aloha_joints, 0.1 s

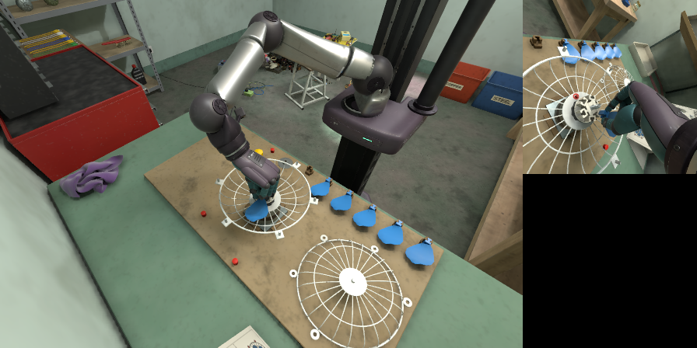R joints 49 69 79 77 -30 79 -103, 560 11 146, 18 8 -98, -49 87 -1, 4, tips 14 31 125, 16 57 126, 7 44 66, -10 42 58, -21 41 53. Torso joints 667. Base. Camera 795 263 626, -45 -48 -76, -70 71 -3
[0.855, 1.209, 1.386, 1.352, -0.521, 1.379, -1.796, 0.04, 0.014, 0.031, 0.125, 0.016, 0.057, 0.126, 0.007, 0.044, 0.066, -0.010, 0.042, 0.058, -0.021, 0.041, 0.053, 0.667, 0.000, 0.000, 0.000]

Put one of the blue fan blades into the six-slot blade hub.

[0.855, 1.213, 1.383, 1.354, -0.524, 1.375, -1.798, 0.00, 0.015, 0.037, 0.123, 0.017, 0.051, 0.124, 0.007, 0.044, 0.065, -0.010, 0.042, 0.058, -0.021, 0.041, 0.053, 0.668, 0.000, 0.000, 0.000]
